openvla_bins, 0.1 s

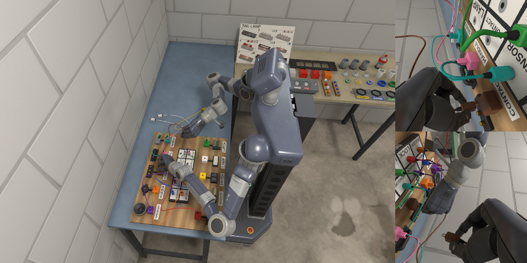R -75 14 1320, -80 24 55, -25 71 -66, 3, tips 18 33 124, 16 56 126, 7 45 63, -10 43 56, -22 42 51. L -208 196 1380, -73 41 55, 2 81 -58, 3, tips 15 -34 124, 16 -58 125, 7 -45 63, -10 -42 56, -22 -42 51. Base. Camera 1289, 0 -61 -79

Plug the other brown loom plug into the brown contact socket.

128 128 128 128 128 128 1 128 128 128 128 128 128 128 128 128 128 128 128 128 128 128 129 129 129 128 128 128 0 128 128 128 128 128 128 128 128 128 128 128 128 128 128 128 128 128 128
